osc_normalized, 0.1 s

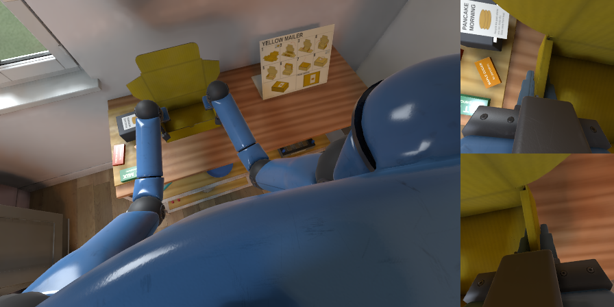R 625 -196 184, 46 -5 -89, -10 -100 0, 13. L 650 43 184, 47 -4 -88, -9 -100 0, 13. Base. Camera 85 -28 892, 37 -17 -91, -43 -90 0

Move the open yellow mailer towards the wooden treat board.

[0.000, 0.000, 0.000, 0.000, 0.000, 0.000, 0.91, 0.000, 0.000, 0.000, 0.000, 0.000, 0.000, 0.92, 0.000, 0.000, 0.000]
